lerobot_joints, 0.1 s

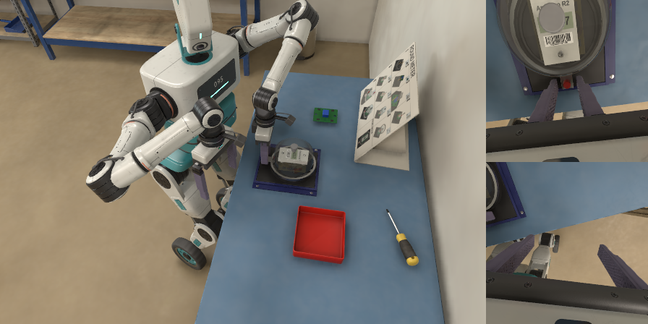R joints 109 64 -78 121 -66 110 -118, 340 -270 195, 0 0 -100, 0 -100 0, 128. L joints 124 6 -117 110 -62 60 -69, 339 -8 54, 0 0 -100, 39 -92 0, 37. Torso joints 322. Base. Camera 831 -787 1057, -41 53 -75, 82 57 -5
{"right_j1.pos": 109.3, "right_j2.pos": 63.5, "right_j3.pos": -77.5, "right_j4.pos": 120.9, "right_j5.pos": -66.2, "right_j6.pos": 110.0, "right_j7.pos": -117.5, "right_grip.pos": 100, "left_j1.pos": 124.0, "left_j2.pos": 6.1, "left_j3.pos": -117.0, "left_j4.pos": 110.2, "left_j5.pos": -62.1, "left_j6.pos": 60.3, "left_j7.pos": -68.9, "left_grip.pos": 29, "t1.pos": 322.4, "forward.pos": 0.0, "left.pos": 0.0, "turn_left.pos": 0.0}

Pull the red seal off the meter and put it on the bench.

{"right_j1.pos": 109.3, "right_j2.pos": 63.5, "right_j3.pos": -77.5, "right_j4.pos": 120.9, "right_j5.pos": -66.2, "right_j6.pos": 110.0, "right_j7.pos": -117.5, "right_grip.pos": 100, "left_j1.pos": 124.0, "left_j2.pos": 6.1, "left_j3.pos": -117.0, "left_j4.pos": 110.2, "left_j5.pos": -62.1, "left_j6.pos": 60.3, "left_j7.pos": -68.9, "left_grip.pos": 0, "t1.pos": 322.4, "forward.pos": 0.0, "left.pos": 0.0, "turn_left.pos": 0.0}
